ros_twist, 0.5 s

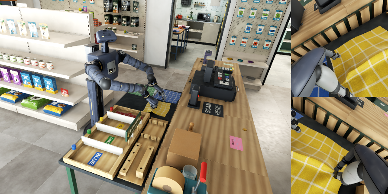R 637 -87 45, -2 19 -98, 99 17 1, 0, tips 15 33 125, 18 45 124, 6 45 63, -10 43 56, -22 42 51. L 606 79 44, 3 -18 -98, -99 -17 0, 96, tips 15 12 123, 23 -101 126, 6 -105 125, -10 -40 66, -21 -39 59. Base. Camera 1179 -1388 929, -38 79 -49, 88 46 5

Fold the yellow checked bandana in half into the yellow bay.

right_twist: {linear: {x: 0.000, y: 0.000, z: 0.015}, angular: {x: 0.00, y: 0.00, z: 0.00}}
right_gripper: {position: 0.001}
right_thumb: {thumb_x: 0.000, thumb_y: 0.000, thumb_z: 0.000}
right_index: {index_x: 0.000, index_y: 0.000, index_z: 0.000}
right_middle: {middle_x: 0.000, middle_y: 0.000, middle_z: 0.000}
right_ring: {ring_x: 0.000, ring_y: 0.000, ring_z: 0.000}
right_little: {little_x: 0.000, little_y: 0.000, little_z: 0.000}
left_twist: {linear: {x: -0.001, y: -0.001, z: 0.007}, angular: {x: 0.00, y: 0.00, z: 0.00}}
left_gripper: {position: 0.075}
left_thumb: {thumb_x: -0.001, thumb_y: -0.031, thumb_z: 0.003}
left_index: {index_x: -0.001, index_y: 0.027, index_z: 0.002}
left_middle: {middle_x: 0.000, middle_y: 0.031, middle_z: 0.000}
left_ring: {ring_x: 0.000, ring_y: 0.000, ring_z: 0.000}
left_little: {little_x: 0.000, little_y: 0.000, little_z: 0.000}
cmd_vel: {linear: {x: 0.000, y: 0.000}, angular: {z: 0.000}}
